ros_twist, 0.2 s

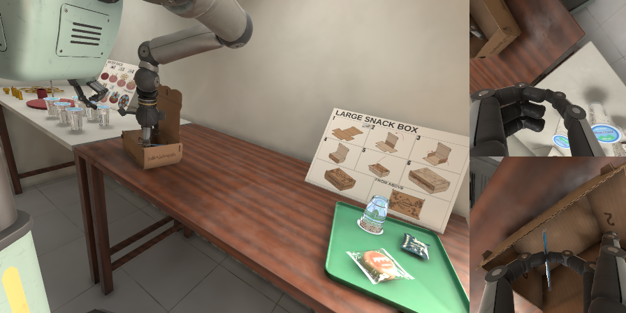R 455 -1 61, 10 5 -99, 92 39 11, 0, tips 0 -11 128, 23 91 139, 0 6 130, -23 88 141. L 540 285 144, 16 -27 -95, -28 91 -30, 0, tips 0 0 145, 23 -11 108, 0 -11 108, -23 -11 108. Base. Camera -305 -440 400, 91 14 -38, 20 -97 13

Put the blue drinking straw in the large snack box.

right_twist: {linear: {x: 0.007, y: -0.001, z: -0.129}, angular: {x: 0.00, y: 0.00, z: 0.00}}
right_gripper: {position: 0.000}
right_thumb: {thumb_x: 0.000, thumb_y: 0.000, thumb_z: 0.000}
right_index: {index_x: 0.000, index_y: 0.000, index_z: 0.000}
right_middle: {middle_x: 0.000, middle_y: 0.000, middle_z: 0.000}
right_ring: {ring_x: 0.000, ring_y: 0.000, ring_z: 0.000}
left_twist: {linear: {x: 0.000, y: 0.000, z: 0.000}, angular: {x: 0.00, y: 0.00, z: 0.00}}
left_gripper: {position: 0.000}
left_thumb: {thumb_x: 0.000, thumb_y: 0.000, thumb_z: 0.000}
left_index: {index_x: 0.000, index_y: 0.000, index_z: 0.000}
left_middle: {middle_x: 0.000, middle_y: 0.000, middle_z: 0.000}
left_ring: {ring_x: 0.000, ring_y: 0.000, ring_z: 0.000}
cmd_vel: {linear: {x: 0.000, y: 0.000}, angular: {z: 0.00}}
